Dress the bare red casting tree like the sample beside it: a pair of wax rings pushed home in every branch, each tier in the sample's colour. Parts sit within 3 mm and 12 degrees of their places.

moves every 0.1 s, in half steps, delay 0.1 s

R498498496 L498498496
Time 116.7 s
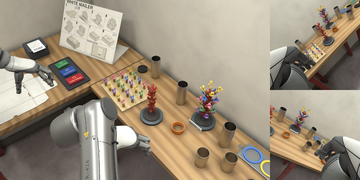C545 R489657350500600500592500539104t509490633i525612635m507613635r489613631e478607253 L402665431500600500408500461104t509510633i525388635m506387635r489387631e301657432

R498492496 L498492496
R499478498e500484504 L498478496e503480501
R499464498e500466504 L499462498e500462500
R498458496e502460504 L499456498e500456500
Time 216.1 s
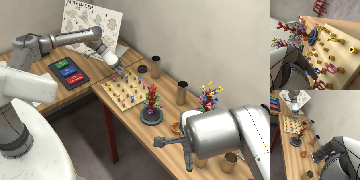C545 R530639344500600500513500599104t509490633i525612635m507613635r489613631e553601237 L480723514549585517452509587014t515470634i517428635m507453580r489457571e386651474

hold
hold
hold
L499498498t500499500
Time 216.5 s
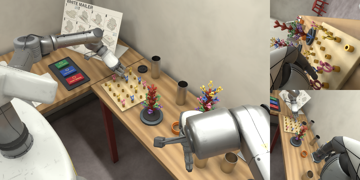C545 R530639344500600500513500599104t509490633i525612635m507613635r489613631e553601237 L480725514549585518452509588014t515470634i517428635m507453580r489457571e386652474

Lt501496500i500504500
hold
Lt501496500i500504500
Lt501496500i500505500
Lt500498499i500503499
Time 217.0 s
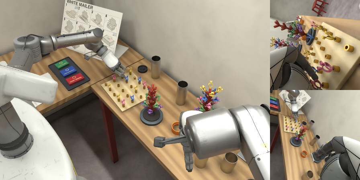C545 R530639344500600500513500599104t509490633i525612635m507613635r489613631e553601237 L480725514549585518452509587009t516467634i517431636m507453580r489457571e386652474

Lt500494498i501507498m500500497r500500497
Lt500494498i501506498
L499494498t501492498i501506498m500500496r500500497
L499480498t501493498m500500497r500500497
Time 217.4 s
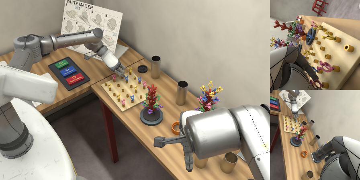C545 R530639344500600500513500599104t509490633i525612635m507613635r489613631e553601237 L480725514549585518452509587007t516466634i517433635m507453577r489457569e386652474

L500464496502502499500t500493499m500500497r500500497
L502448484504508494500t500493499m500500497r500500497
L506438469507516486500
L511438445509528476500t500493498m500500497r500499498
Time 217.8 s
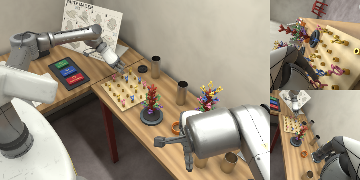C545 R530639344500600500513500599104t509490633i525612635m507613635r489613631e553601237 L481716512552583518456508589007t516466634i517433635m507452573r489457565e384648475

L516440423509536470500e473490494
L523446409508538468500t500493498m500499497r500499498
L527452401507538466500
L531458397504540465500t500493498r500499499e494538492
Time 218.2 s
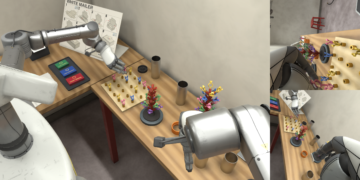C545 R530639344500600500513500599104t509490633i525612635m507613635r489613631e553601237 L486704495572569508482508598008t516466634i517433635m507452570r489456563e377645473

L532462394501540467500e504560489
L536468393500540470500e516578486
L537472394498538470500e529584485
L536480399496536471500e537578486
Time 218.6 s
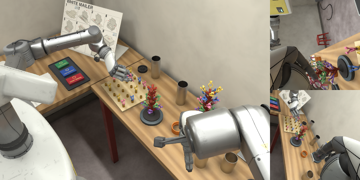C545 R530639344500600500513500599104t509490633i525612635m507613635r489613631e553601237 L494695472585550486512507599008t516465634i517432635m507451569r489455562e377656471

L537486405495532474500e547580484
L536496423496526480500e550568485
L531506441496520486500
L526514465497512493500
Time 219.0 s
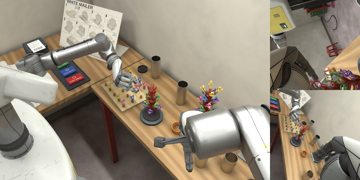C545 R530639344500600500513500599104t509490633i525612635m507613635r489613631e553602237 L502693453587535466535506594008t516465634i517432635m507451569r489455562e385672468

L519516483
L508510494
L501502497
hold
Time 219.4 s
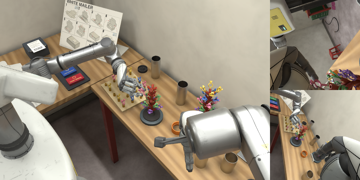C545 R531639344500600500513500599104t509490633i525612635m507613635r489613631e553601237 L505696450587533462538506592008t516465634i517432635m507451569r489455562e391676467

hold
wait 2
L498498501
Lt500494498
Lt500494498
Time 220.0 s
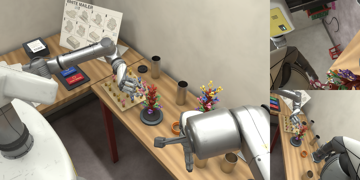C545 R530639344500600500513500599104t509490633i525612635m507613635r489613631e553601237 L505696450587533462538506592008t516465634i517432635m507451569r489455562e391676467

L497500499t500493498
Lt500493499
Lt500493499
L499498498500494500500t500493498
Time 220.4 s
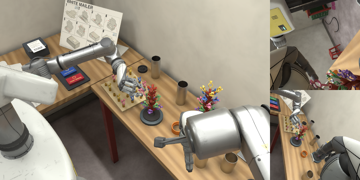C545 R530639344500600500513500599104t509490633i525612635m507613635r489613631e553601237 L505696450587533462538506592008t516466634i517433635m507451569r489455562e390676467

L502500495501484502500t500493498
L502500495501482502500t500493498
L502502495501490502500t500493498
L505506496t500493498
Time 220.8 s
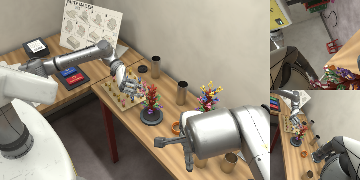C545 R530639344500600500513500599104t509490633i525612635m507613635r489613631e553601237 L506696450589534471529507596008t516465634i517432635m507451569r489455562e387676466

L507508497t500493498
L505506498t500494498
Lt500494498
Lt500493498
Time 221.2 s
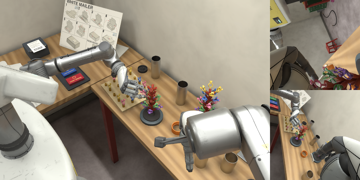C545 R531639344500600500513500599104t509490633i525612635m507613635r489613631e553602237 L507698449589534471529507596008t516466634i517432635m507451569r489455562e388677466

Lt500493498
Lt500493499
L499502498499500498500t500493499
L503506497498500496500t500493498
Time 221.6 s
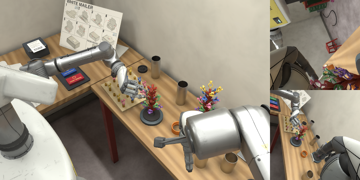C545 R530639344500600500513500599104t509490633i525612635m507613635r489613631e553601237 L507698449589534471529506596008t516466634i517432635m507451569r489455562e388677466

L504508498498500495500t500493498
L504508498499500492500t500493498
L503506497t500493498
Lt500493498
